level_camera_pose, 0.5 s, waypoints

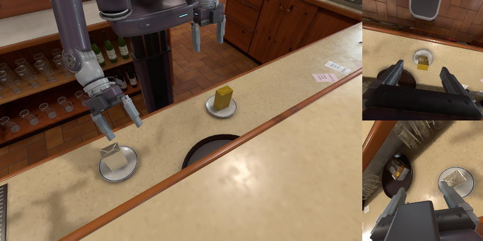R -180 430 302, 44 73 -53, -89 41 -17, 92. L 95 347 630, 8 99 -13, 86 -1 51, 94. Camera 606, -2 79 61, 100 2 0
R455607325544573447411541483092 L524587408508599487586499551094

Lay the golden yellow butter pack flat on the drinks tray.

R432619329534573441413500450092 L536620397529582451586499551094
